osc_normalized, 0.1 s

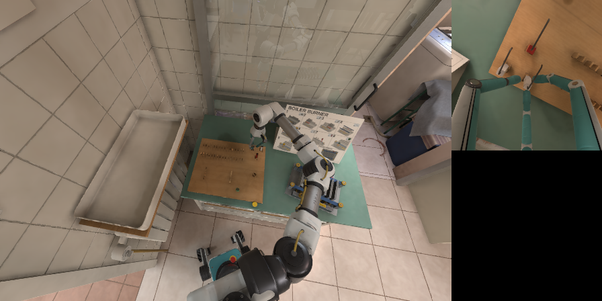R 635 -410 56, 0 0 -100, 52 86 0, 25, tips 0 -19 199, 16 10 200, -16 9 199. Base. Camera 164 -34 988, 47 -18 -87, -36 -93 0

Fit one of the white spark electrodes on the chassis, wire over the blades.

[0.000, 0.000, 0.000, 0.000, 0.000, 0.000, 0.75, 0.000, 0.014, 0.000, -0.020, -0.014, -0.001, 0.015, -0.007, -0.001, 0.000, 0.000, 0.000]
